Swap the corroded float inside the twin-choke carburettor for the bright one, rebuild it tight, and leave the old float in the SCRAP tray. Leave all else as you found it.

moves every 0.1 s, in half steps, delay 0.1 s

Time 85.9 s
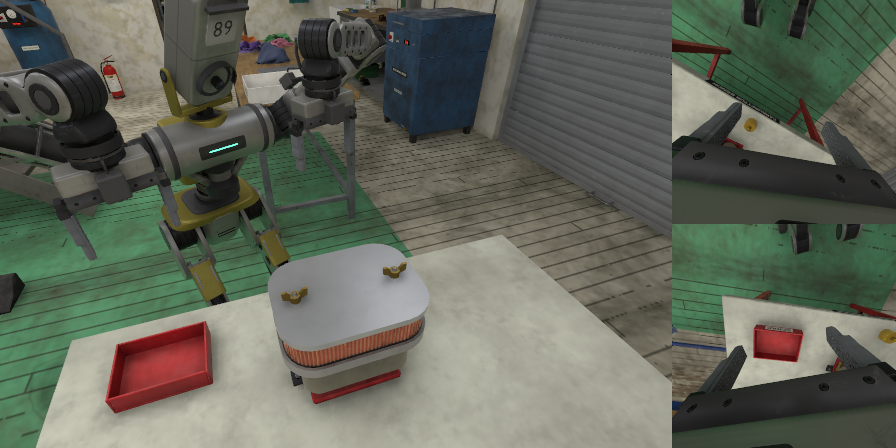C536 R420582358500600500578500563110e352539379 L491580416500600500578500563110e514538483

hold
R500496500 L500496500
R500486500e500486500 L500486500e500486500
R500474500e500472500 L500474500e500472500
R500462500e500462500 L500462500e500462500
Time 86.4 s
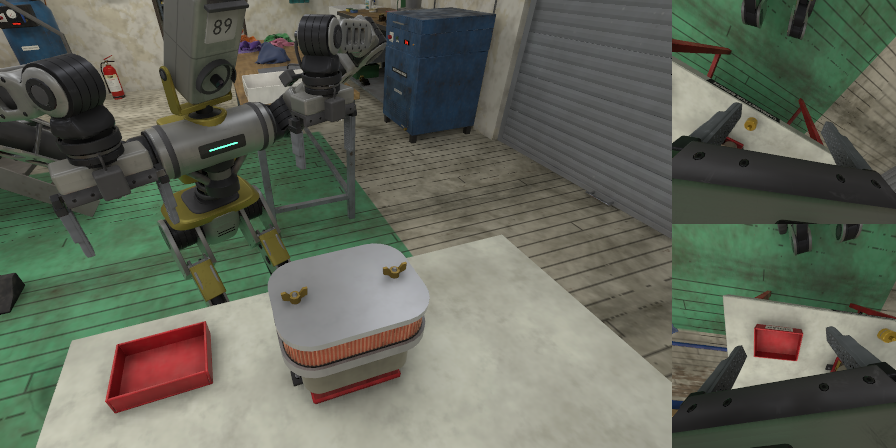C536 R420579358500600500578500563110e352538379 L491577416500600500578500563110e514537483

R500452500e501458502 L500452500e499458498
R500448500e501456502 L500448500e497456500
R500456500e501458502 L498456501e499458498
R500460500e500460500 L500460500e500460500
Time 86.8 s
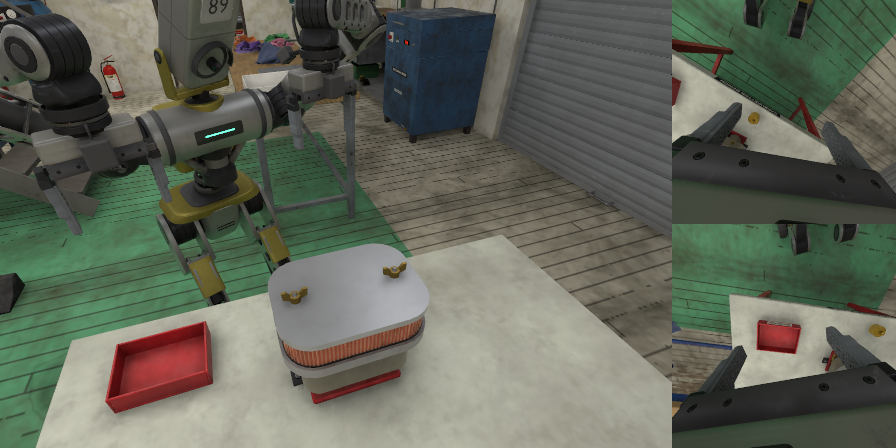C536 R420569358500600500578500563110e352529379 L491567416500600500578500563110e513528483

R500460500e500460500 L500460500e500460500
R500460500e500460500 L500460500e500460500
R500460500e500460500 L500460500e500460500
R500460500e500460500 L500460500e500460500
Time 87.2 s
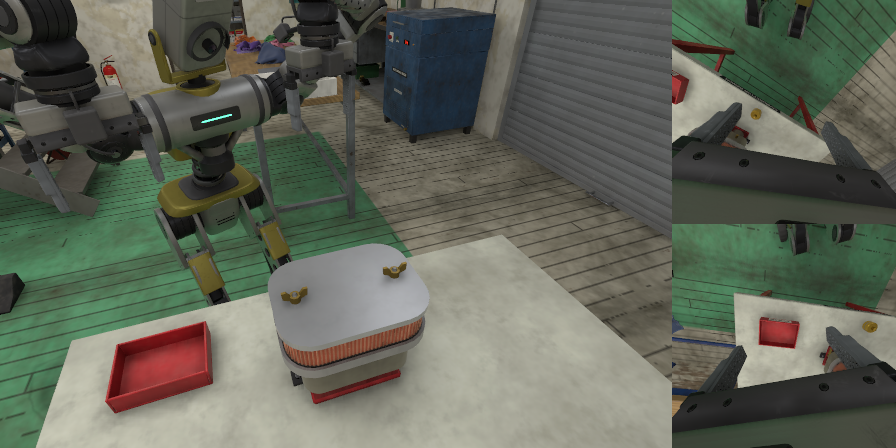C536 R420560358500600500578500563110e352520379 L491558416500600500578500563110e513519483

R500462500e500460500 L500462500e500460500
R500462500e500460500 L500462500e500460500
R500462500e500460500 L500462500e500460500
R500462500e500460500 L500462500e500460500
